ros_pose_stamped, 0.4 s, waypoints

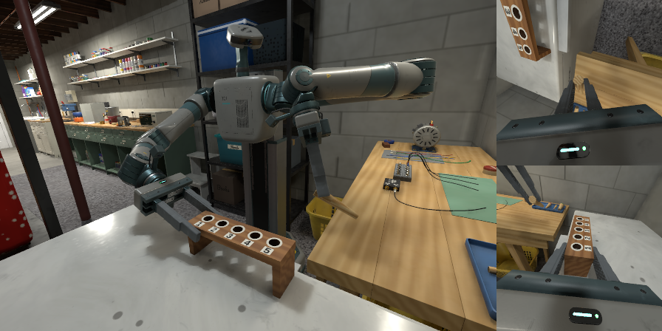R 688 341 63, 0 94 -35, 100 0 0, 60. L 505 528 111, 29 36 -89, -88 -26 -39, 23. Camera 975 659 325, -78 -55 -30, -56 82 -5
right_pose: {position: {x: 0.6884, y: 0.3405, z: 0.0626}, orientation: {x: -0.580, y: -0.581, z: -0.404, w: 0.404}}
right_gripper: {position: 0.0599}
left_pose: {position: {x: 0.5051, y: 0.5282, z: 0.1107}, orientation: {x: -0.793, y: 0.561, z: -0.016, w: 0.237}}
left_gripper: {position: 0.0229}

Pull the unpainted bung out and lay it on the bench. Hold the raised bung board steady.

right_pose: {position: {x: 0.6885, y: 0.3404, z: 0.0599}, orientation: {x: -0.581, y: -0.578, z: -0.404, w: 0.407}}
right_gripper: {position: 0.0498}
left_pose: {position: {x: 0.4467, y: 0.5988, z: 0.0487}, orientation: {x: -0.616, y: 0.722, z: 0.136, w: 0.283}}
left_gripper: {position: 0.0003}
